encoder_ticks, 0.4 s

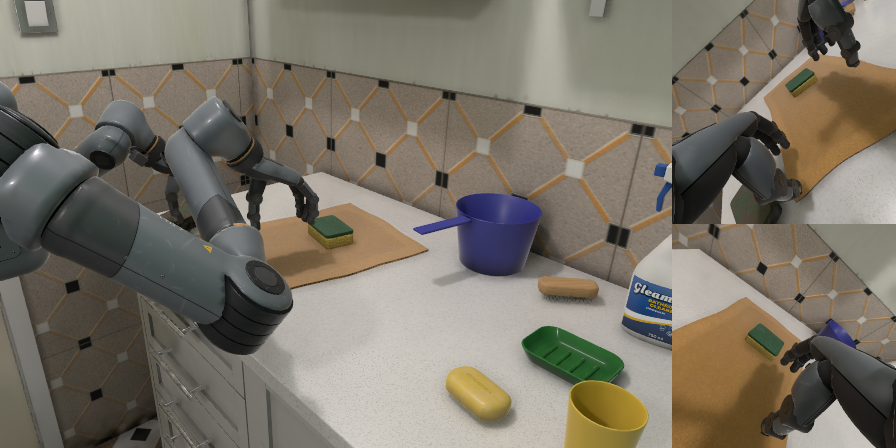R joints 39 38 -49 127 19 -104 76, 518 -75 1012, 3 -1 -100, 98 -18 3, 78, tips 17 -1 123, 28 94 125, 6 94 124, -17 94 121. L joints 7 34 -34 143 9 -94 42, 441 119 982, 3 -1 -100, -99 17 -3, 48, tips 17 -15 124, 26 -79 125, 6 -79 124, -15 -79 121. Torso joints 687. Camera 8 -839 1398, 59 70 -40, 76 -64 0
2487,2485,1489,3496,2260,859,2913,78,17,-1,123,28,94,125,6,94,124,-17,94,121,2129,2433,1659,3674,2148,974,2522,48,17,-15,124,26,-79,125,6,-79,124,-15,-79,121,687

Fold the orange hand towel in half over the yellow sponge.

2337,2504,1463,3673,2137,782,2918,78,17,-1,123,27,94,124,6,94,124,-17,94,121,2129,2434,1660,3674,2147,975,2522,48,17,-14,124,26,-79,125,6,-79,125,-16,-80,121,688
